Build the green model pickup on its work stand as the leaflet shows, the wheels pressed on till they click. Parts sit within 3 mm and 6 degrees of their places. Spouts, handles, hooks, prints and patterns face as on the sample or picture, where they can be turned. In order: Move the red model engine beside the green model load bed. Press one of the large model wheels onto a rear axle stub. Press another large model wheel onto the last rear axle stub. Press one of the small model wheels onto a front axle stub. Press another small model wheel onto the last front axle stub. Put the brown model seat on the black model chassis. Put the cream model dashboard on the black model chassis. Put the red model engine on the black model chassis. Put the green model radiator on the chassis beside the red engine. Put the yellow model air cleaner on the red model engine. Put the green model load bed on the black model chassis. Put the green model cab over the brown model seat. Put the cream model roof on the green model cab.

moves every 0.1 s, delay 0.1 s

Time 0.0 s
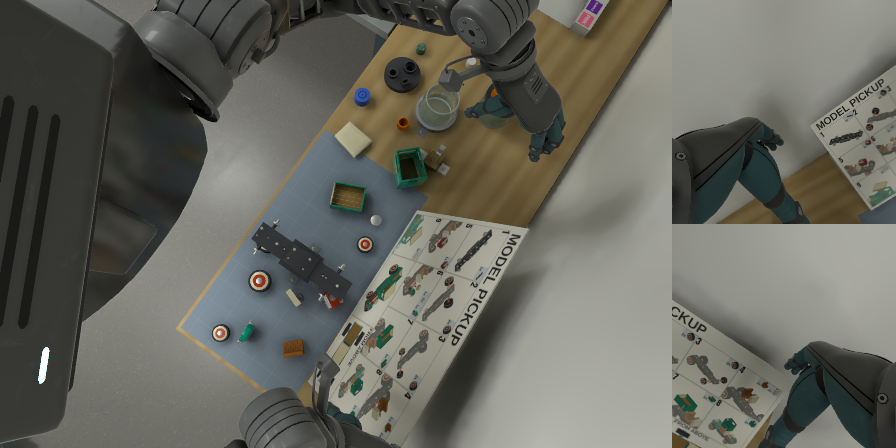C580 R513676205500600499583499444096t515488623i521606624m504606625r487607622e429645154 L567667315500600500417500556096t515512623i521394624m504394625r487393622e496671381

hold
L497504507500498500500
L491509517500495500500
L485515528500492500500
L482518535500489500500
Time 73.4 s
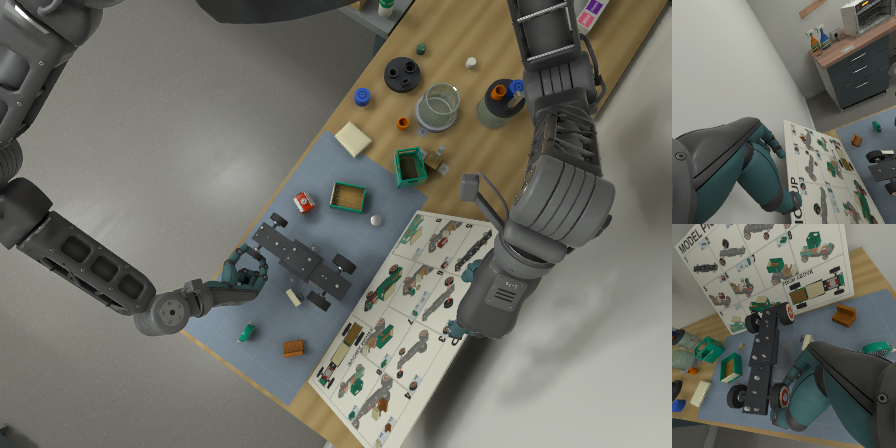C580 R461736274524550583571549450019t515523624i515569625m506545563r490543555e380649298 L545659252501600500531500595035t515488624i515419625m507456574r490460566e590667333

R502501505t502526492i505475492m500500501r500500501
R503501508t504539484i507462483
R504501509t505541482i507460481
R505501510t506540483e500498498
R505502510t508539483m500500499
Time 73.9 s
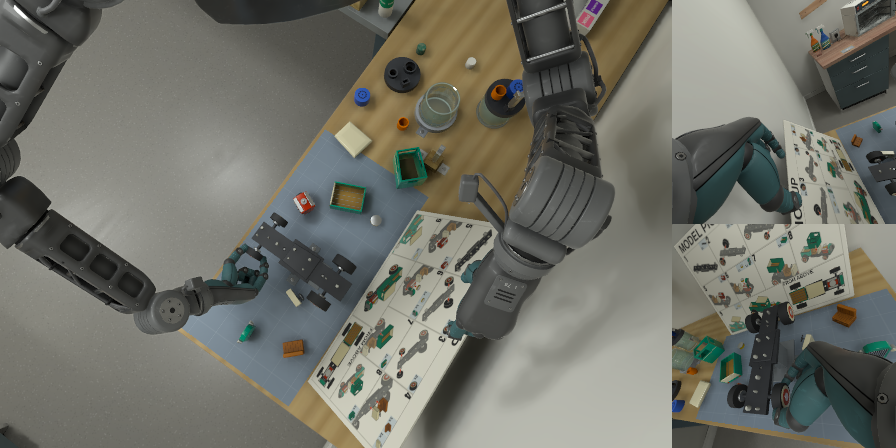C580 R461735274524551583571549449017t512525623i516569625m506545563r490543556e379649298 L545659251501600500531500595035t515488624i515419625m507456574r490460566e590667333

Rr500500499
hold
hold
R506502512
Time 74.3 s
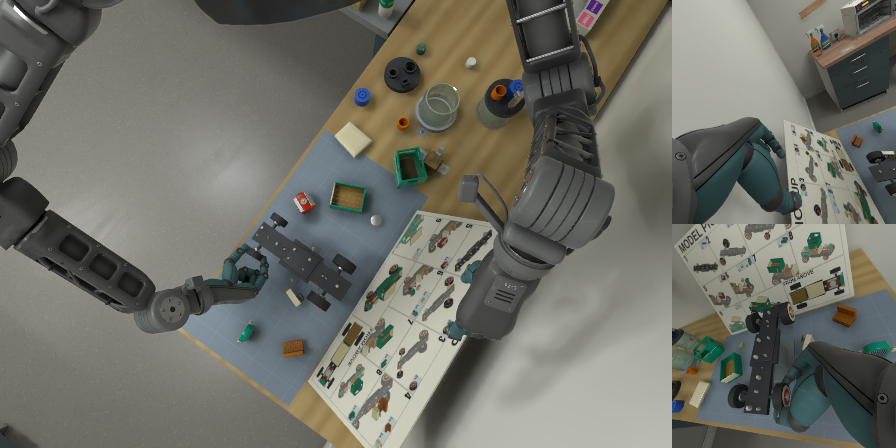C580 R461735274524551582571549449017t511525623i516569625m506545563r490543556e379648297 L545659251501600500531500595035t515488624i515419625m507456574r490460566e590668333

R506502514t510539483
R506503514
hold
R506503513t508539483
hold
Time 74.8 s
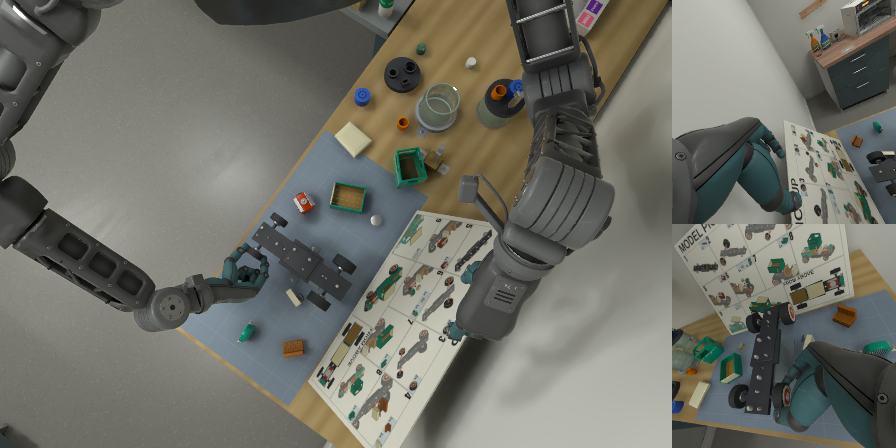C580 R461735275524552582570549448017t511526623i515570625m506545563r490543555e379648298 L545659251501600500531500595035t515488624i515419625m507456574r490460566e590668333

R506503512
R504502509501499500500
R502501505500500500500
R501500502
R500500500
R499500498
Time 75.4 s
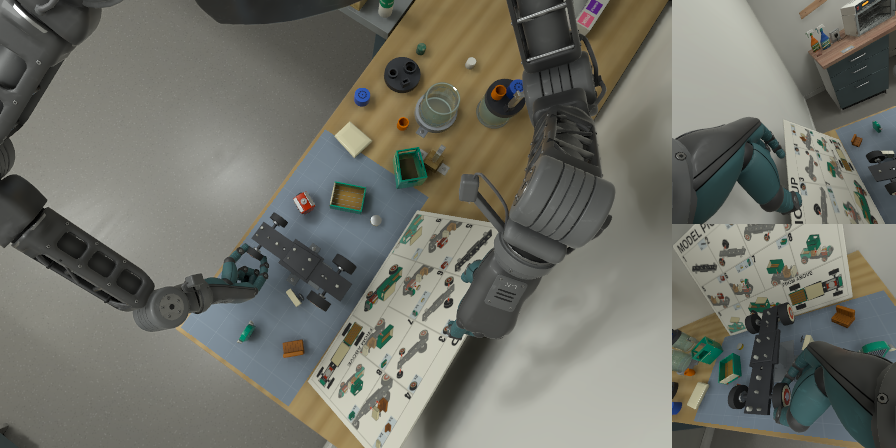C580 R461735274525552582570549448017t511526623i516570625m506545563r490543555e379647298 L545659252501600500531500595035t515488624i515419625m507456574r490460566e590668333

R498500497
hold
hold
hold
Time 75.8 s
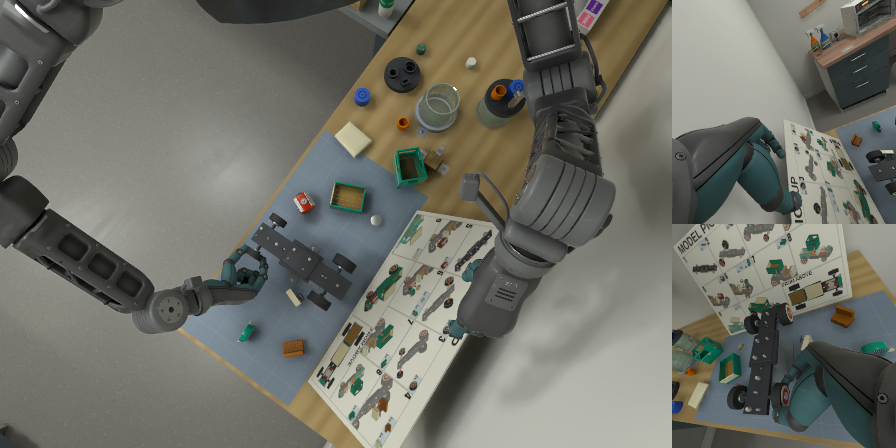C580 R461735274524552582570549448017t513525623i516569625m506545563r490543555e379648298 L545659252501600500531499595035t515488624i515419625m507456574r490460566e590668333

R500500499t502521494i502477493
R500500500t499500500i500499500
R499500499t500498500i500502500
R497500496500500500500t500497499i501504500
R492500489499501500500t501491500i500508500m500499503r500499503
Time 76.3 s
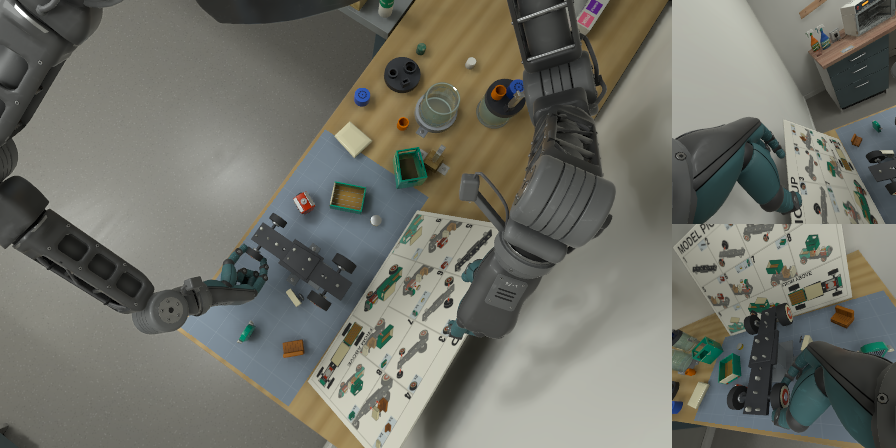C580 R461735273524552582570549448021t513523624i516572625m506545563r490543555e379648298 L545659252501600500531499595035t515488624i515419625m507456574r490460566e590668333

R489499482497502501500t502491500i500509500m500499507r500498506
R490498475493504503500t502494501i499505500m500498508r500497507
R494497470489506506500t501499501i499500500m500499507r500498506
R502496467486508507500m500500505r500499505
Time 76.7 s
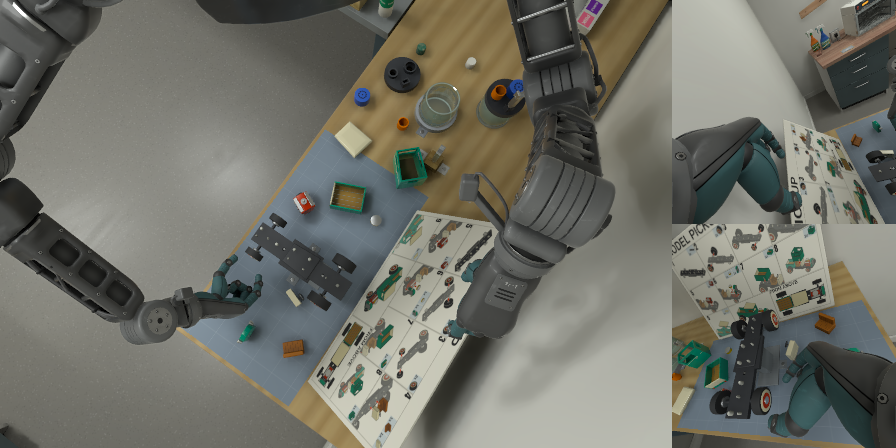C580 R457735265526558577566547442032t514514624i516580625m506543570r490540562e379647297 L545659252501600500531499595035t515488624i515419625m507456574r490460566e590668333

R510496467486509506500t501502500
R517496469486509506500m500501502e505492491
R520496469485509506500e507492489
R521496469485510505500e508494489
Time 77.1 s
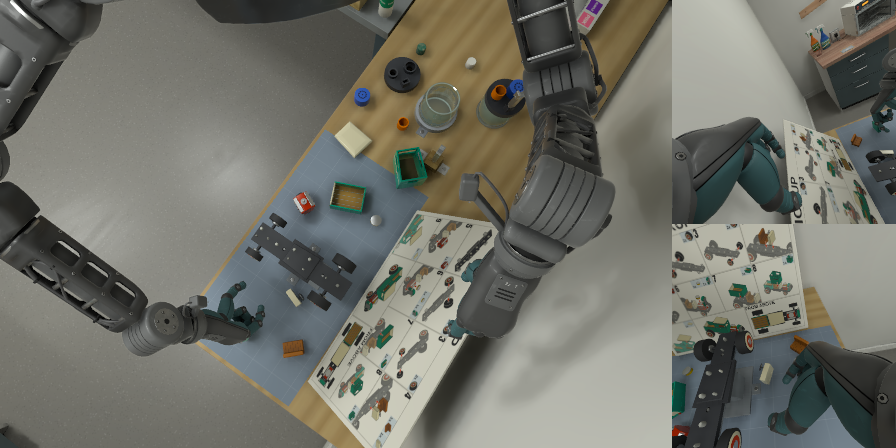C580 R462734250529575560553539425029t515516624i515578625m506544574r490540565e379644295 L545659252501600500531499595035t515488624i515419625m507456574r490460566e590667333

R521497471486511504500
R522498472486511504500
R523499471485511503500
R523500471485511502500
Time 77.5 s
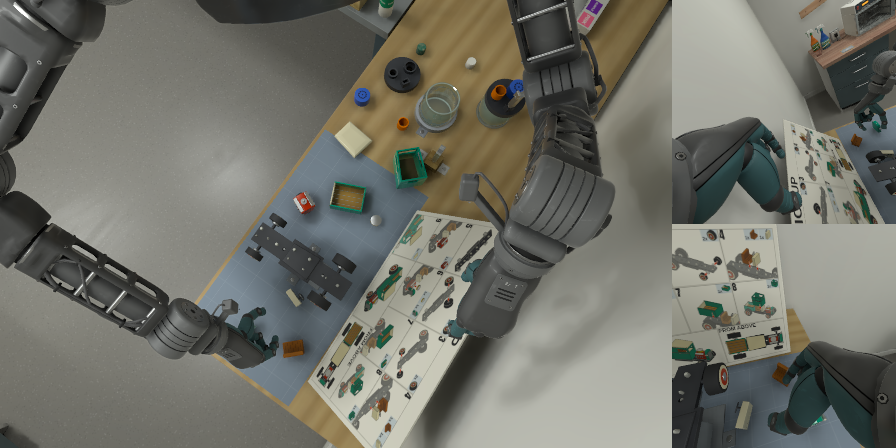C580 R471733237531587538539525411029t515516624i515578625m506544574r490540566e383642291 L545659252501600500531499595035t515488624i515419625m507456574r490460566e590667333

R522503472486511502500
R518511477487511501500
R514519483487511501500
R507523492490508501500
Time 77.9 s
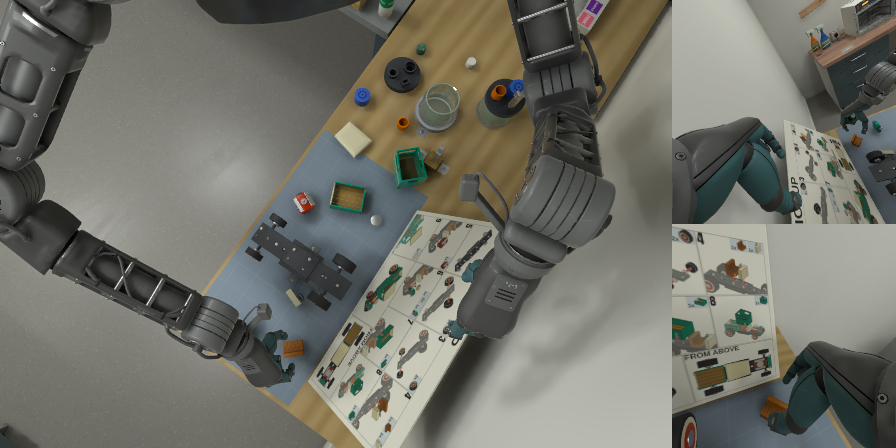C580 R480737224534593512522505403029t515516624i515578625m506544574r490540566e391651289 L545659252501600500531499595035t515488624i515419625m507456574r490460566e590667333

R502521497494505500500
R499513499497503500500
hold
R499501500
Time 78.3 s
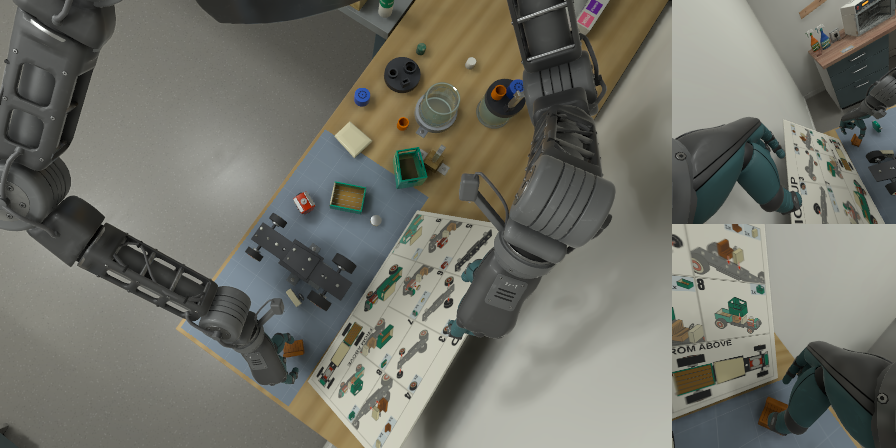C580 R481743223534594505517499401029t515516624i515578625m506544574r490540566e393656291 L545659252501600500531499595035t515488624i515419625m507456574r490460566e590667333

hold
hold
hold
R500507500t500511500i500488500
R499514500
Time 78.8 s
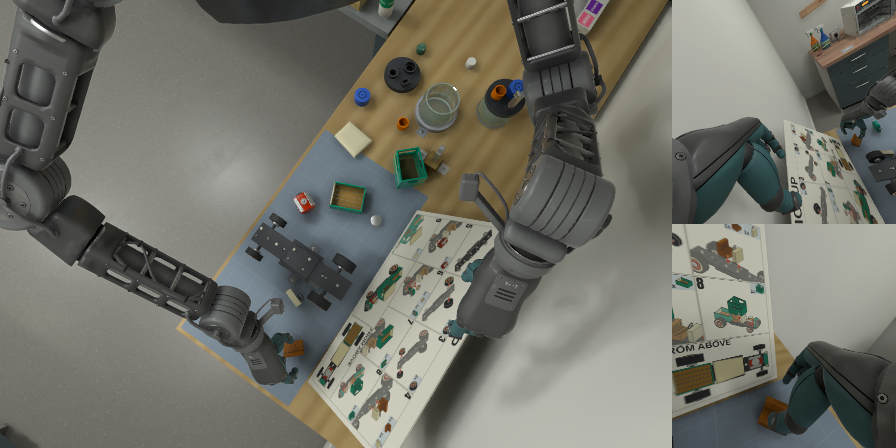C580 R481743223534594505517499401029t515517624i515578625m506544574r490540566e394657291 L545659252501600500531499595035t515488624i515419625m507456574r490460566e590667333

R500516501t500511500i500489500
R500513500t500510498i501490498m500500499
R500507500t500502500i500498500m500500501e504502499
Rt501508498i502489497m500500499e501499499
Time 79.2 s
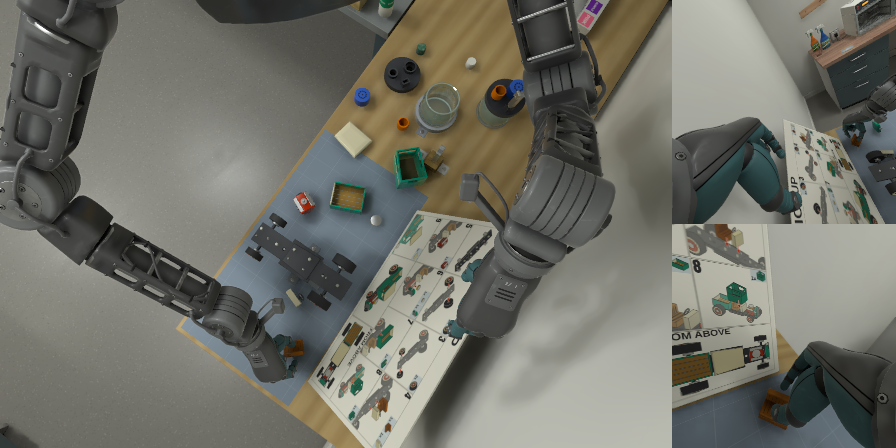C580 R480749223534594505517499401011t515529624i515565625m506544574r490540566e396660292 L545659252501600500531499595035t515488624i515419625m507456574r490460566e590667333

Rt502518494i503480493m500500497r500500497
Rt500498501i500503501m500500501r500500501
Rt499493502i498510503r500500501
Rt499491503i498512503m500500502
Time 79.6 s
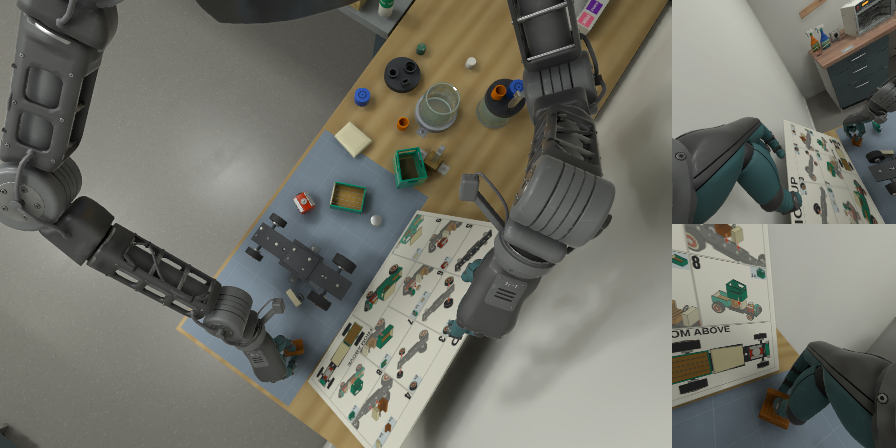C580 R480749223534594505517499401000t516535622i516556623m506544572r490540564e396659291 L545659252501600500531499595035t515488624i515419625m507456574r490460566e590667333

Rt500502501i500498501
Rt500506500
Rt500509499i501492499
Rt500507499i501492499
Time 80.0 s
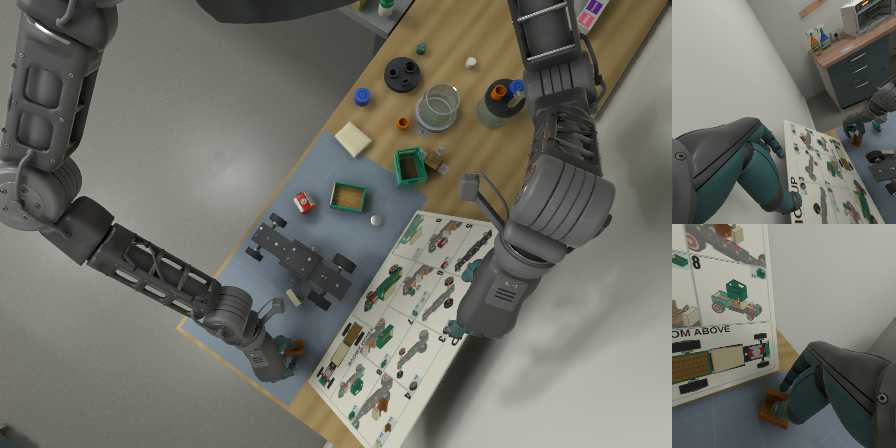C580 R480749223534594505517499401006t515532625i515562626m506544574r490540566e396659291 L545659252501600500531499595035t515488624i515419625m507456574r490460566e590667333

Rt500505500
Rt500499500i500499500
Rt501504498i501496498r500500499
Rt501509496i501492496m500500497r500500497
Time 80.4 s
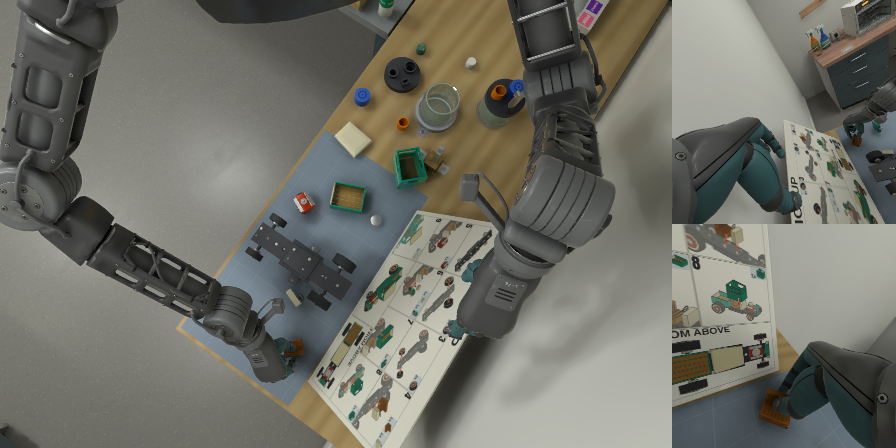C580 R480749223534594505517499401000t515535625i516557626m506544574r490540566e396659291 L545659252501600500531499595035t515488624i515419625m507456574r490460566e590667333

R500499500t501512496i502489496
R500489500500499500500m500500497r500500497
R500477500500498500500m500500497r500500497
R501465502499492501500m500500497
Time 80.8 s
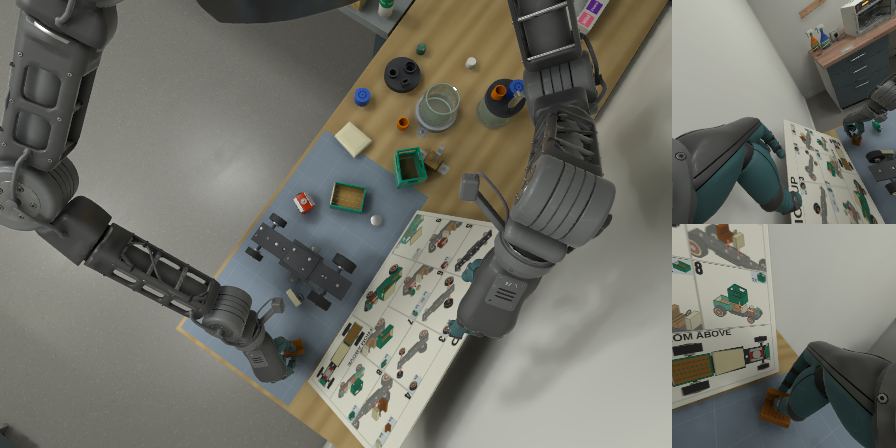C580 R480745223534594505518499402000t515537624i517556625m506544571r490540562e394657291 L545659252501600500531499595035t515488624i515419625m507456574r490460566e590667333

R503458508499486501500m500500497r500500497
R504456516500483501500m500500497r500501497e483464492
R506460525500483501500e483466495
R508465533500482501500m500500497r500501497e484473500
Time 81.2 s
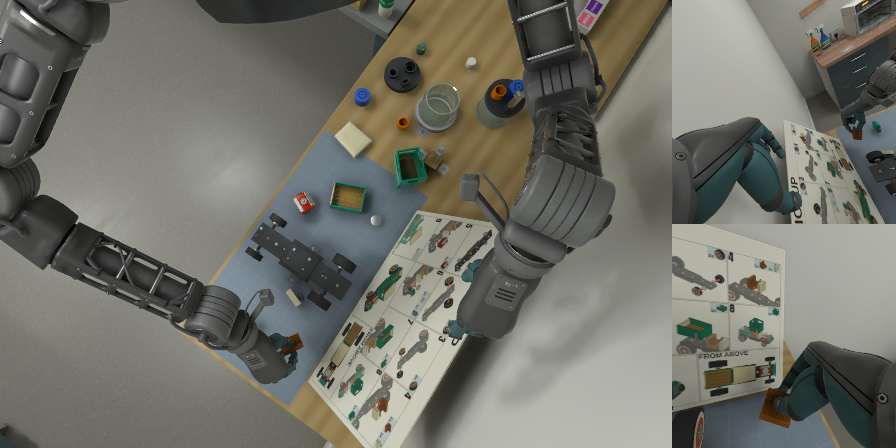C580 R481729228531595510536499407000t515537624i517556625m507544567r490541559e388647289 L545659252501600500531500595035t515488624i515419625m507456574r490460566e590667333

R509470539501482501500e486478502
R510475542501482500500m500500497r500501498e488481503
R511479543501482500500
R511484546501482500500
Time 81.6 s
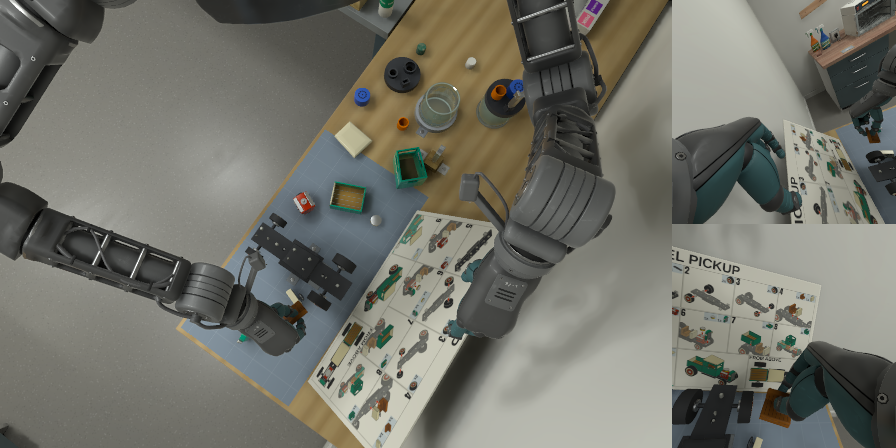C580 R485717245526595518559499419000t515537624i517556625m507544564r490542556e382637289 L545659252501600500531500595035t515488624i515419625m507456574r490460566e590668333

R511490546501483499500m500501499r500501499
R510501542502484499500
R508511534502485499500
R505517520501489499500
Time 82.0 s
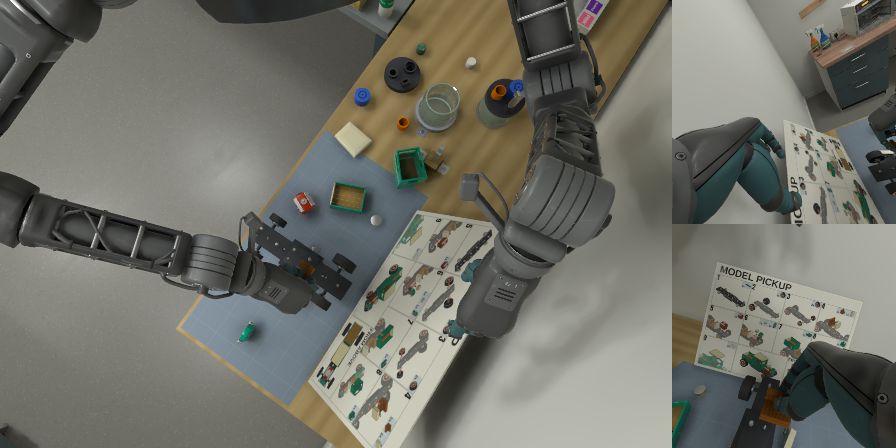C580 R490716266520594526579500438000t515537624i517556625m507545563r490543555e381635290 L545659252501600500531499595035t515488624i515419625m507456574r490460566e590667333

R502519507501493499500
R500513501
hold
R500501500500499500500
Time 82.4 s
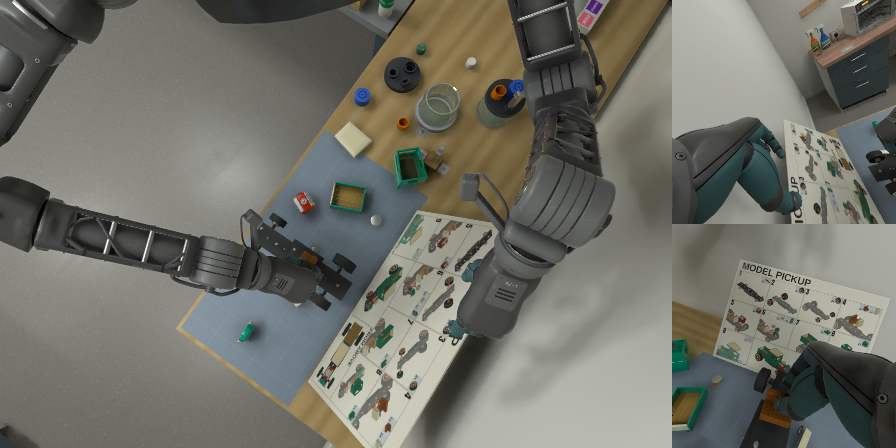C580 R490721267520594528583499444000t515537624i517556625m507545563r490543555e382636289 L545659252501600500531499595035t515488624i515419625m507456574r490460566e590667333

hold
R500500500
R499500500500501500500
R499504501499505500500
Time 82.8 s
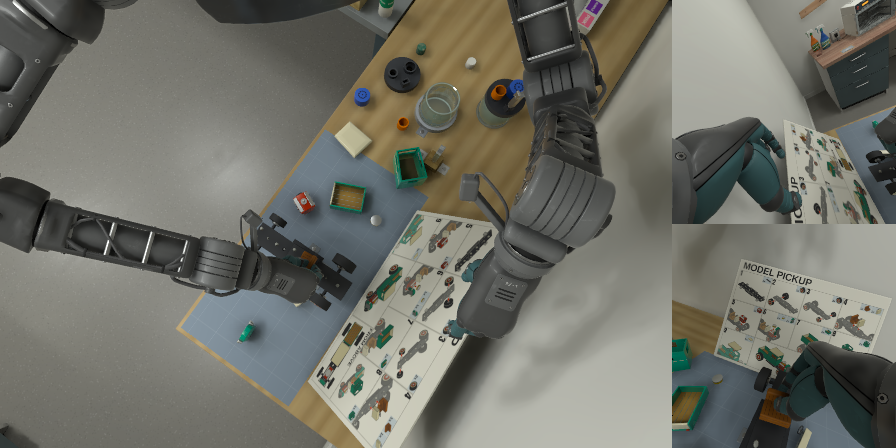C580 R490721267520594528583499444000t515537624i517556625m507545563r490543555e383636289 L545659252501600500531499595035t515488624i515419625m507456574r490460566e590667333

R500507502499509500500t502510497
R500506502499507499500
R500504500
R500503499
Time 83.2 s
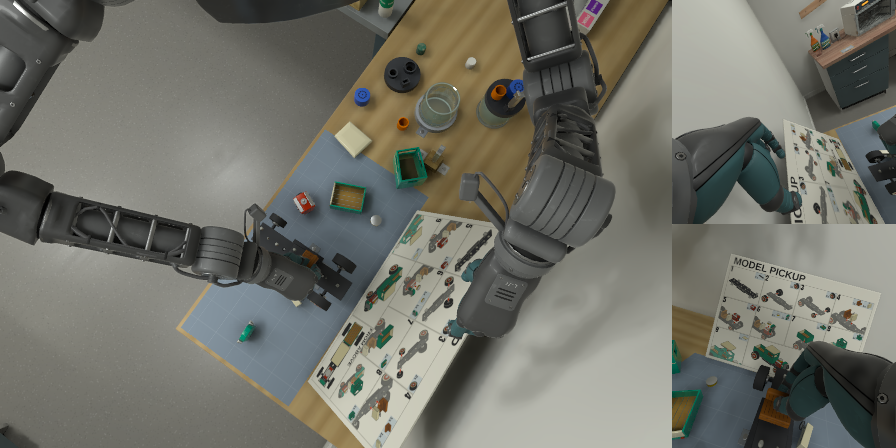C580 R490724268523594525578498437000t516537624i517556625m507545563r490543555e381640291 L545659252501600500531499595035t515488624i515419625m507456574r490460566e590667333

R500504499
R500504499e503499497
R499504500
R498505502
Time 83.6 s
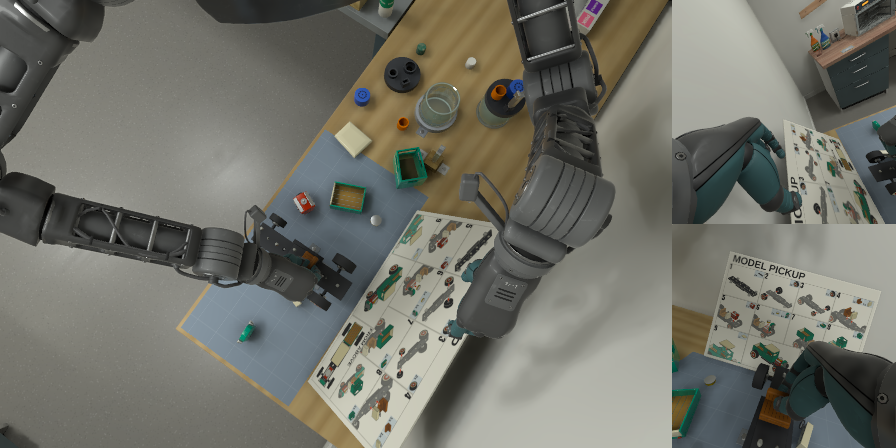C580 R490725267523594524578498437000t516537624i517556625m507545563r490543555e382640291 L545659252501600500531499595035t515488624i515419625m507456574r490460566e590667333

R496507504
R496505503
hold
R497504503
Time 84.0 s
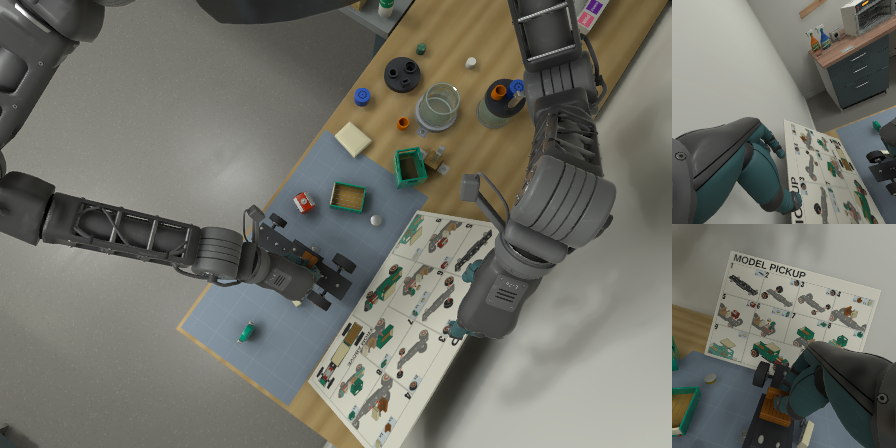C580 R490726268523594524578497437000t516538624i517557626m507545563r490543555e382640291 L545659252501600500531500595035t515488624i515419625m507456574r490460566e590667333

hold
Rt501506498i501491497
R499502501t500502499i500497499
R500500500500500500500t500499500i500501500
R500498500t500497500i500503500
R500495500t500495500i500505500
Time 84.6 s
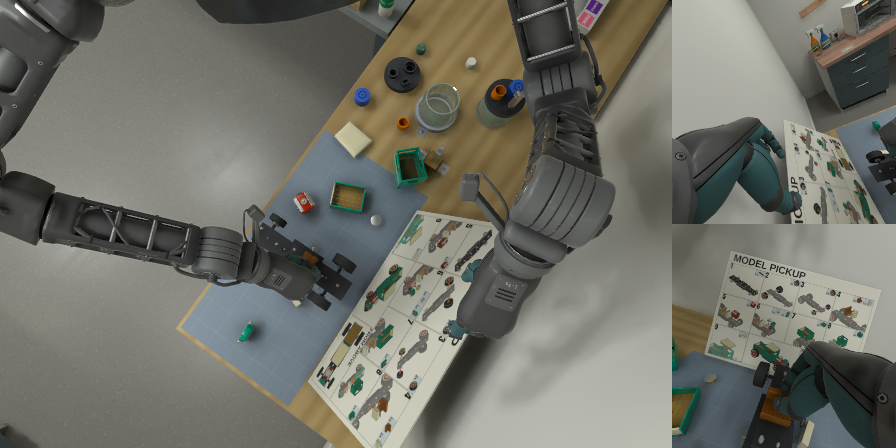C580 R490726268523594524578497437000t516537624i516559626m507545563r490543555e382640291 L545659252501600500531499595035t515488624i515419625m507456574r490460566e590667333

R500486500t500482500i499517499m500498503r500498505
R499479498499501502500t500478501i499521500m500499503r500499506
R492482487496505506500i499516500m500499509r500500507
R486493476493508509500m500499507r500499506
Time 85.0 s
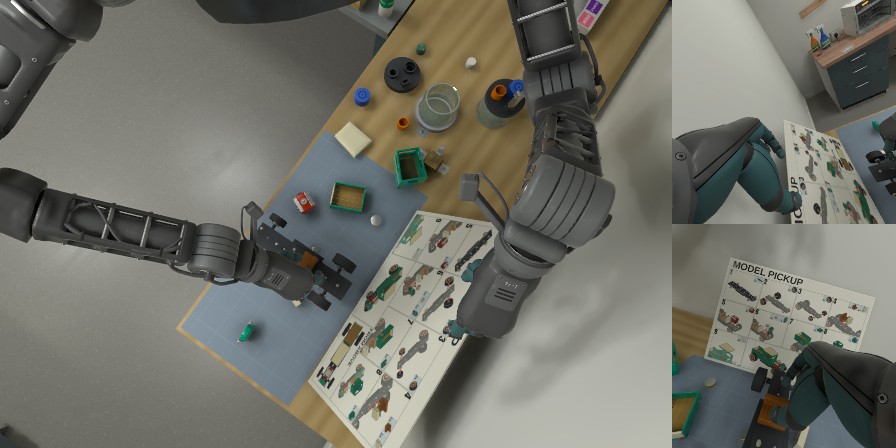C580 R489720267522595523577498436025t516520624i515577626m507544566r490541560e380638292 L545659252501600500531500595035t515488624i515419625m507456574r490460566e590667333

R484512472492510511500m500500506
R485529473491511511500m500500503r500499503
R490539481491511511500
R493541489491510509500m500500502r500500501e516525498
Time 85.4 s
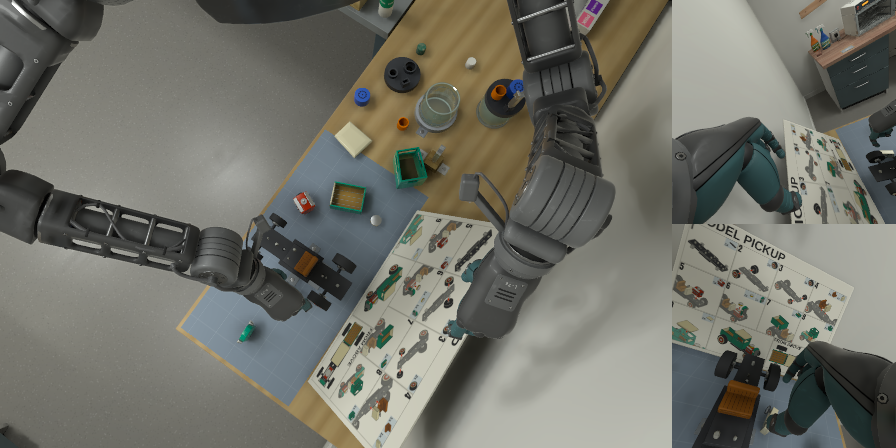C580 R482727255509599509566500425033t516514625i515580626m507543573r490540565e381641292 L545659252501600500531499595035t515488624i515419625m507456574r490460566e590667333

R498536495493508507500
R499528499495505504500
R500516500498502502500
hold
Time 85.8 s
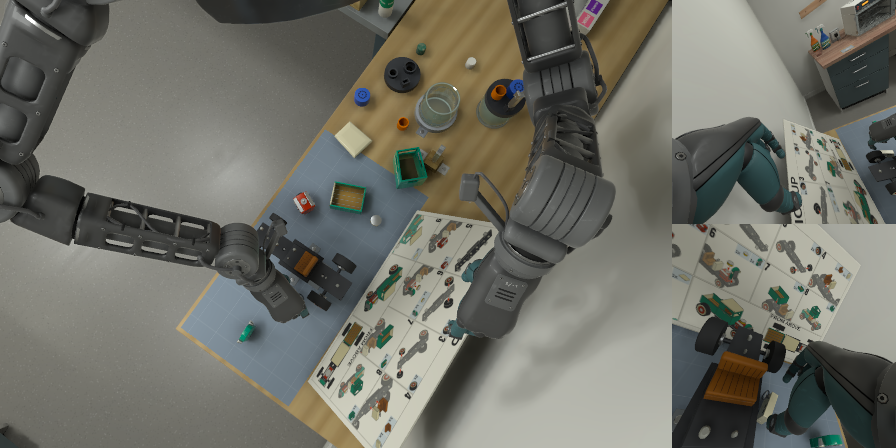C580 R480741253501600500558499419033t516514625i515580626m507543574r490540566e386650292 L545659252501600500531499595035t515488624i515419625m507456574r490460566e590667333

hold
hold
R500509500
R501518500499499501500
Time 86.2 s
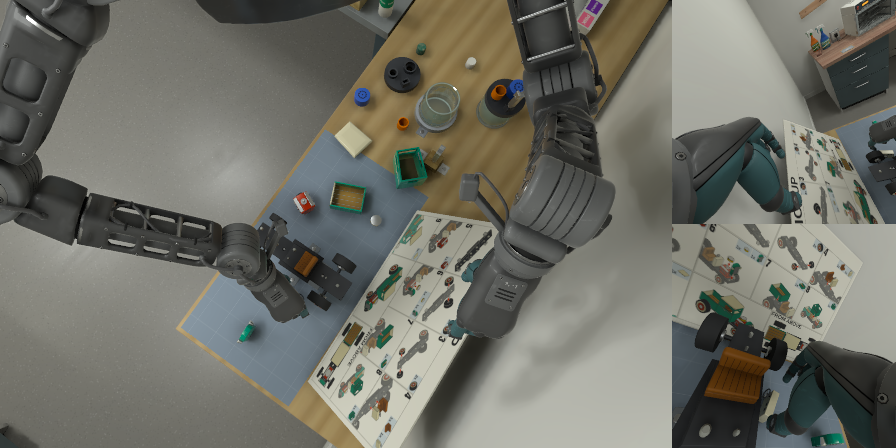C580 R480741253500600500558499419033t516514625i515580626m507543574r490540566e387651292 L545659252501600500531499595035t515488624i515419625m507456574r490460566e590667333

R501521500
R500517500
R499510500
hold
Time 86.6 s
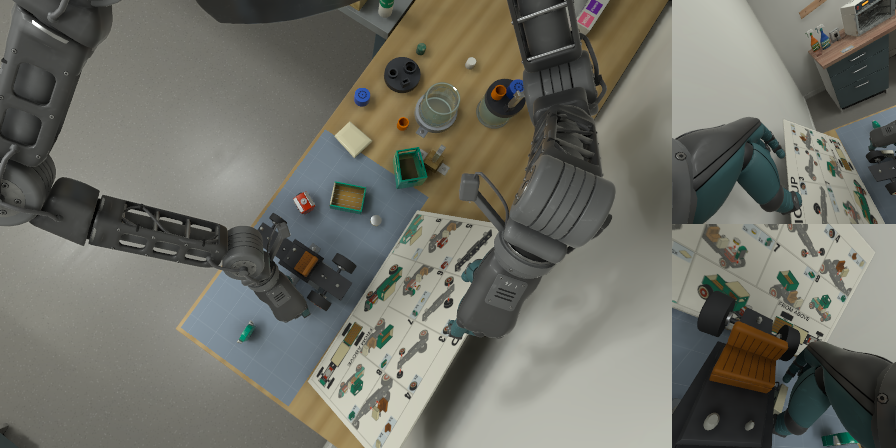C580 R481749252499600499559499419033t516514625i515580626m507543574r490540566e390655292 L545659252501600500531499595035t515488624i515419625m507456574r490460566e590667333

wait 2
Rt500512500i500488500
hold
Rt500512500i500487500
Rt500500499i500497499
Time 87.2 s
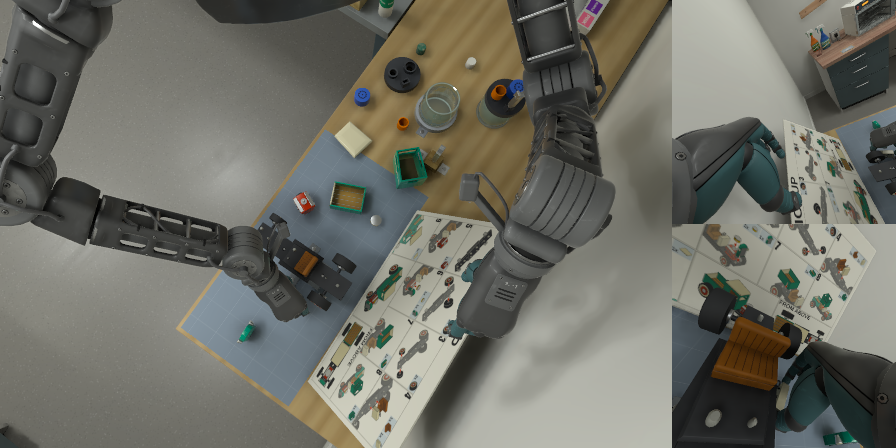C580 R481750253500600499559499419022t516521625i515573626m507543574r490540566e390655293 L545659252501600500531499595035t515488624i515419625m507456574r490460566e590667333

Rt500505498i501491498m500500499r500500499
Rt501512497i502486496m500500497r500500497
Rt501517496i502484496
Rm500500497r500500497
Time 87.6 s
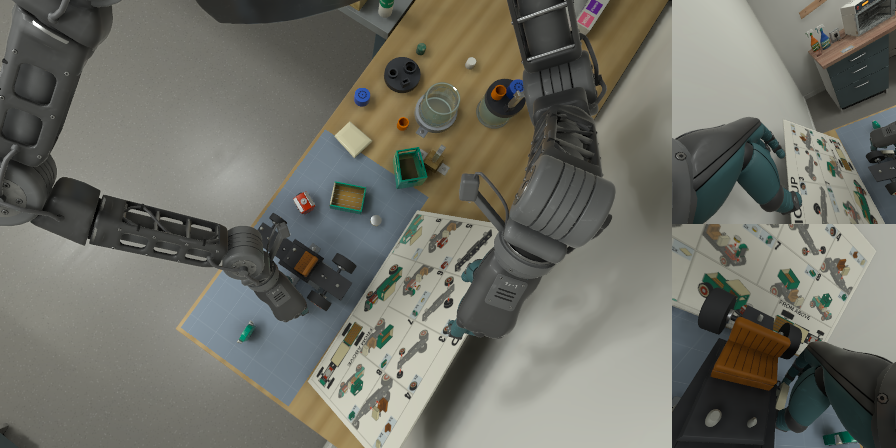C580 R480750252500600499559499419022t515520624i515570625m507543573r490540565e390655293 L545659252501600500531499595035t515488624i515419625m507456574r490460566e590667333

R501494500t501517496m500500497r500500497
R501483500m500500497
R500470499t501516497m500500497r500500497e490483497
R499461499500502500500e489479496
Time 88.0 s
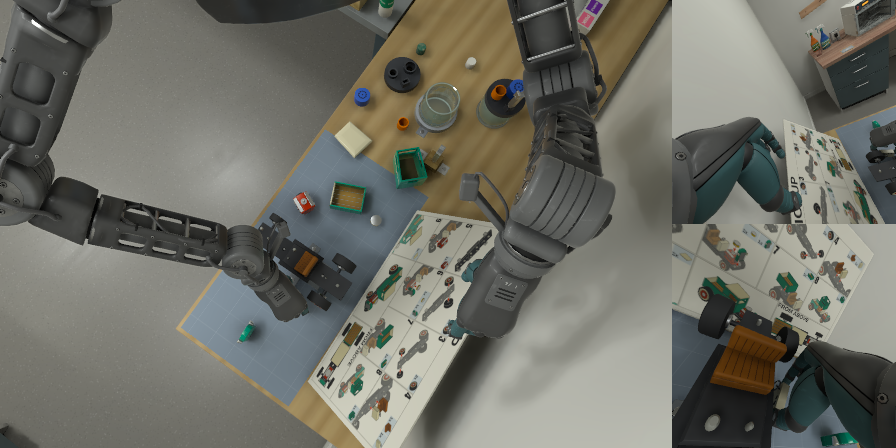C580 R481746253500600499559499419021t516521624i515570625m507543570r490540561e389654293 L545659252501600500531499595035t515488624i515419625m507456574r490460566e590667333

R500461500500506500500m500500497r500501497
R500471502501512500500
R500479503501516500500m500500497r500501498
R500482504500518500500
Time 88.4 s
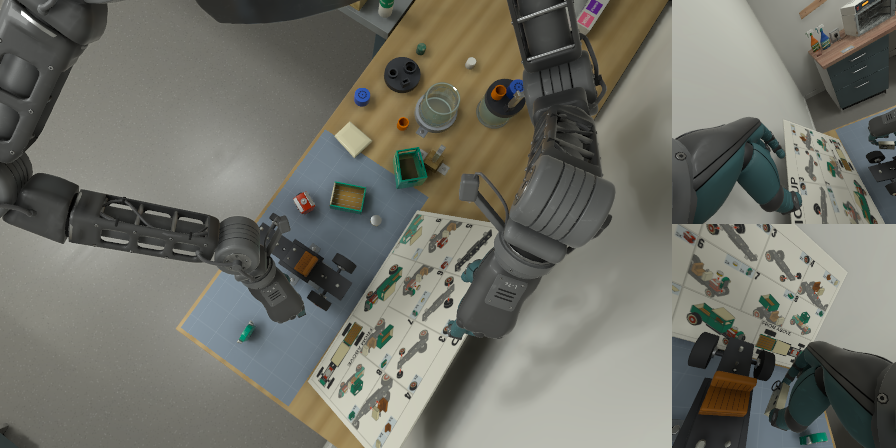C580 R480732253500600499551499414021t515521624i515570625m507543566r490541558e385648292 L545659252501600500531500595035t515488624i515419625m507456574r490460566e590667333

R501482505500519500500m500501498r500501498
R501483507500519500500
R500484510500518500500
R500484511500518500500m500501499r500501500
